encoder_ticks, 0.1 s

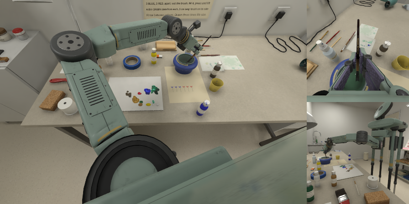R joints -18 104 95 96 67 34 13, 703 -456 135, 8 -77 -63, -99 -10 0, 8. Torso joints 568. Base. Head -20 57. Camera 222 -24 534, 51 -19 -84, -34 -94 0
1843,3229,3124,3143,2806,2433,2194,8,568,0,0,2048,1819,2699

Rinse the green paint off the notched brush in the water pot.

1868,3210,3127,3100,2803,2444,2218,0,568,0,0,2048,1819,2698
